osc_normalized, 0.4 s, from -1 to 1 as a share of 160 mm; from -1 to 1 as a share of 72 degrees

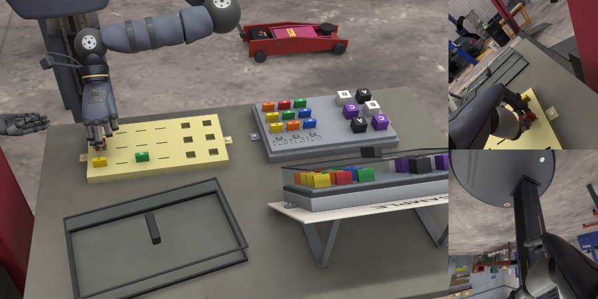R 60 -171 683, 5 98 20, -58 19 -80, 96, tips 15 -12 123, 21 106 124, 4 106 125, -13 107 122, -28 104 102. L 464 23 916, 4 -2 -100, -99 12 -4, 4, tips 15 -38 124, 24 -57 125, 6 -57 125, -10 -40 63, -21 -39 57. Base. Camera 1305 79 1666, -68 21 -70, 29 96 0

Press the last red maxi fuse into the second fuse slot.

[0.000, 0.000, 0.000, 0.000, 0.000, 0.000, -1.00, 0.000, 0.000, 0.000, 0.000, 0.000, 0.000, 0.000, 0.000, 0.000, 0.000, 0.000, 0.000, 0.000, 0.000, 0.000, 0.067, 0.236, 0.346, 0.000, 0.000, 0.000, 1.00, 0.000, 0.000, 0.000, -0.001, 0.005, -0.007, 0.000, 0.000, 0.000, 0.001, 0.001, -0.026, 0.004, 0.000, -0.015, 0.000, 0.000, 0.000]
